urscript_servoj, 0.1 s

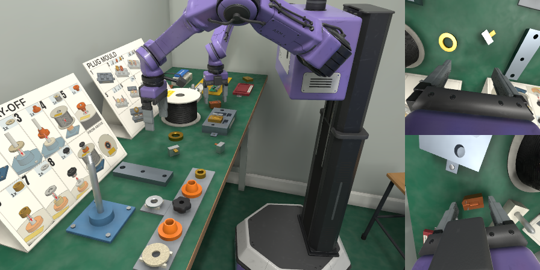R joints 114 50 46 130 -74 -72 -12, 367 -179 37, 0 0 -100, 96 29 0, 72. L joints 126 21 33 90 -31 -66 42, 549 176 106, 0 -1 -100, 24 97 -1, 94. Torso joints 729. Base. Camera 340 1093 553, 6 -88 -48, -100 -6 -1
servoj([1.9957, 0.8721, 0.8001, 2.2691, -1.2880, -1.2506, -0.2088]) # right
rq_move(60) # right
servoj([2.1928, 0.3733, 0.5838, 1.5646, -0.5332, -1.1473, 0.7269]) # left
rq_move(0) # left
set_torso([0.729])
set_base([0.000, 0.000, 0.0000])

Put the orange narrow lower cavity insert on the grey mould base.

servoj([1.9905, 0.8737, 0.7977, 2.2671, -1.2957, -1.2476, -0.2187]) # right
set_base([0.000, 0.000, -0.0003])
